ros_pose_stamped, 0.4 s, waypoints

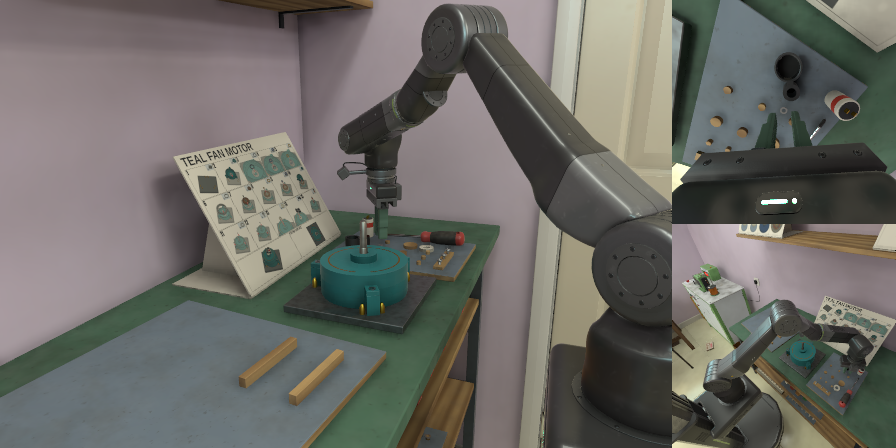R 552 -442 46, 0 0 -100, 53 -85 0, 20. Base. Camera 187 648 403, 39 -88 -28, -92 -40 -3
pose: {position: {x: 0.5522, y: -0.4421, z: 0.0456}, orientation: {x: -0.962, y: -0.275, z: 0.000, w: 0.001}}
gripper: {position: 0.0203}
base: {forward: 0.0000, left: 0.0000, turn_left: 0.000}

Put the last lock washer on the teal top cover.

pose: {position: {x: 0.5547, y: -0.4408, z: 0.0226}, orientation: {x: -0.962, y: -0.274, z: 0.000, w: 0.000}}
base: {forward: -0.0001, left: 0.0000, turn_left: 0.000}
